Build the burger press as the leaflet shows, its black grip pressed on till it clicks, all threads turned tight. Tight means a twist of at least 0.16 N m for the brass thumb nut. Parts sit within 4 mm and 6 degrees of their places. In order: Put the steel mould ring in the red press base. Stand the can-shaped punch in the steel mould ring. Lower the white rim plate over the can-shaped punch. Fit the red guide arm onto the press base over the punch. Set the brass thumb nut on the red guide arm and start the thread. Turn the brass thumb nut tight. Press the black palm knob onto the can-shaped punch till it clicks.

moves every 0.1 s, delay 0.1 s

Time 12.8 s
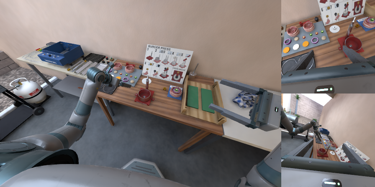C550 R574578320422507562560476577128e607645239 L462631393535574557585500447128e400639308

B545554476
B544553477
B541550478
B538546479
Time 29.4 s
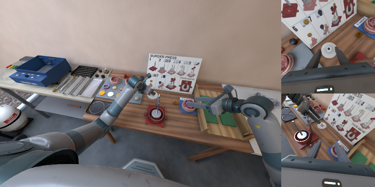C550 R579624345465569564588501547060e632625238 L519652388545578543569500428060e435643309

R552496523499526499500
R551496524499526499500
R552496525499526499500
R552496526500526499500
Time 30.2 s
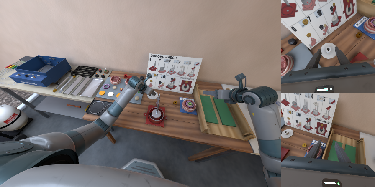C550 R615622363505570571600501492060e630625250 L520652388545578544569500428060e436643309

R538496534499515499500
R523497522
R511497511
hold
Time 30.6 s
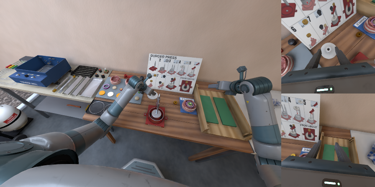C550 R624622371514571569598500479060e628624257 L520652388545578543569500427060e435643308

hold
R499498499501500500500
hold
hold
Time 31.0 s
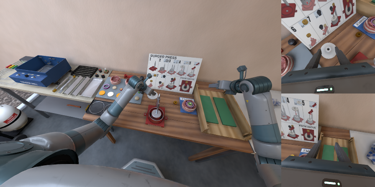C550 R625622372515571569598500479060e628623258 L520652388545578543569500427060e435643309

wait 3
R498498500
R497498500
hold
hold
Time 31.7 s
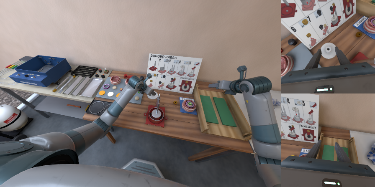C550 R625621372515571569598500479060e628624258 L520652388545578543569500427060e435643309

hold
hold
L502507502
L505515506
L508522509500499499500
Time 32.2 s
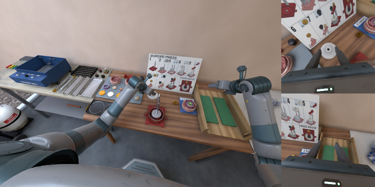C550 R625621372515571569598500479060e628624258 L520653388546578543569500427060e435643309

L509525510
L509522509
L507517507
L503510504
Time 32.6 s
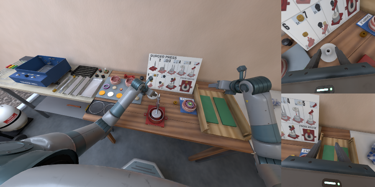C550 R625621372515571569598500479060e628624258 L524662392546578543569500428060e438644308

hold
hold
L499499499
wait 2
L499499499500500500460
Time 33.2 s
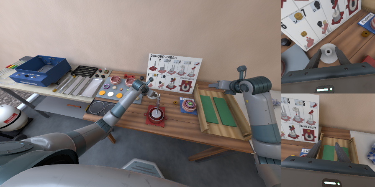C550 R625621372515571569598500479060e628624258 L524663392546578543569500428060e438644307

L499499499500500500460
L499499499500500500460
L499499499500500500472
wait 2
L499492498
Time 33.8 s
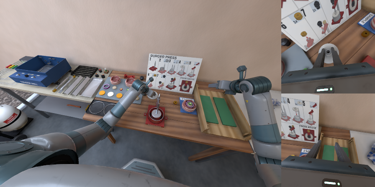C550 R625621372515571569598500479060e628624258 L524663392546578543569500428027e438644307

L498481496500501500500
L496465490500504500500e500493510
L493450481500508500500
L491440472500512500500
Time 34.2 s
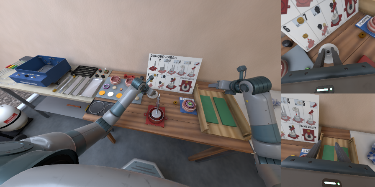C550 R625621372515571569598500479060e628624258 L523655390547578542567500426027e437642309

L489435465500516500500
L489434462500519500500e474475532
L488434460500520500500e471469536
L488434460500520500500e466461541
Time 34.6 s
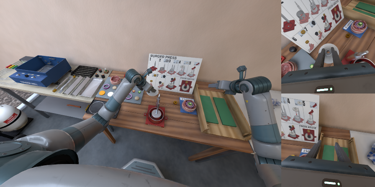C550 R625621372515571569598500479060e628624258 L520634379554577534553500415027e431636318

L488435458499520500500e465454543
L489439457499519500500e462449543
L491448454499517500500e466452536
L496465455499513500500e478467523
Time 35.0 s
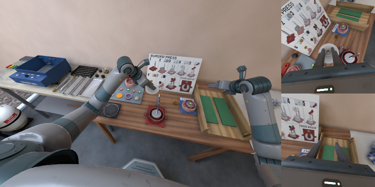C550 R625622372515571569598500479060e628624258 L517617368559577523536501407027e422625328

L501486459499510500500e491487508
L505500469
L504504481
hold
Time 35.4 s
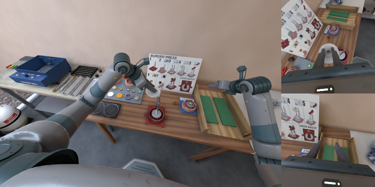C550 R625622372515571569598500479060e628624258 L518612356561578517526500404027e417618333

hold
hold
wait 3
L504500487e501499501
L510500474e500494505
